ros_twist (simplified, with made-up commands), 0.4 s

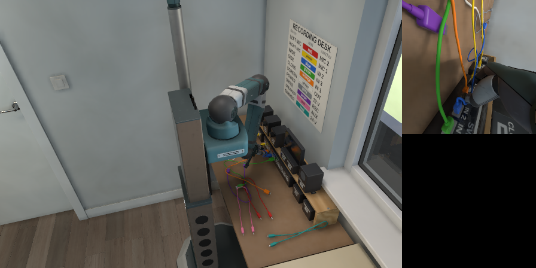R 362 260 45, 83 2 -56, -5 100 -3, 5, tips 16 34 124, 15 63 125, 6 45 62. Base. Camera -180 -996 1219, 11 79 -60, 97 -21 -9

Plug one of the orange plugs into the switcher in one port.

twist: {linear: {x: 0.025, y: -0.006, z: 0.003}, angular: {x: -0.39, y: -0.38, z: 0.27}}
gripper: {position: 0.000}
thumb: {thumb_x: 0.000, thumb_y: 0.005, thumb_z: -0.002}
index: {index_x: 0.000, index_y: -0.005, index_z: -0.003}
middle: {middle_x: 0.000, middle_y: 0.000, middle_z: 0.000}
cmd_vel: {linear: {x: 0.000, y: 0.000}, angular: {z: 0.000}}
